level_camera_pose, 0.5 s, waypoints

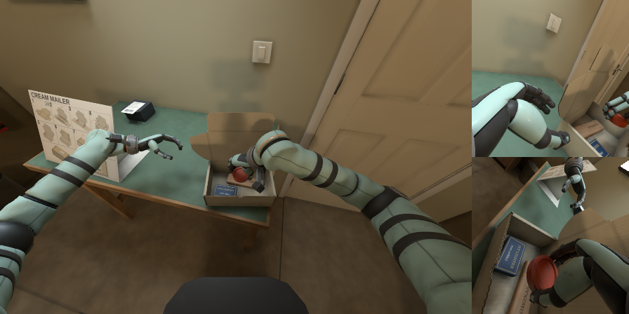R 20 430 309, 10 99 11, -82 2 57, 51, tips 12 10 104, 17 74 105, 3 72 105. L -213 396 381, 84 42 -35, -38 0 -92, 41, tips 12 -12 104, 18 -67 105, 3 -66 105. Base. Head 0 40. Camera 555, 0 74 67, 100 0 0
R505607327510599511418502557051t500500500i500500500m500500500 L447599345584542465462500408041t500500500i500500500m500500500 B500500500 E500500

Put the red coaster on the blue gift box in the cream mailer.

R493608329509598515414500551036t502528494i500482498m501490499 L447599345584543465462500408042
